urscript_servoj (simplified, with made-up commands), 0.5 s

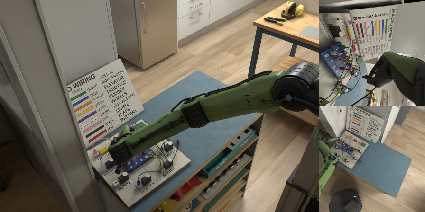R joints 5 52 61 -112 53, 195 -651 1067, -80 11 -59, -16 -99 3, 0, tips 16 37 124, 17 56 126, 6 45 63, -10 44 55. Torso joints 932. Base. Camera 731 -27 1941, -55 -52 -66, -66 75 -4
servoj([0.0855, 0.9132, 1.0660, -1.9465, 0.9241])
rq_move(255)
set_thumb([0.016, 0.037, 0.124])
set_index([0.017, 0.056, 0.126])
set_middle([0.006, 0.045, 0.063])
set_ring([-0.010, 0.044, 0.055])
set_torso([0.932])
set_base([0.000, 0.000, 0.0000])

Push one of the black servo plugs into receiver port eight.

servoj([0.1435, 0.9261, 1.0210, -1.9353, 0.8637])
set_thumb([0.016, 0.046, 0.122])
set_index([0.018, 0.046, 0.123])
set_base([0.000, 0.000, -0.0001])
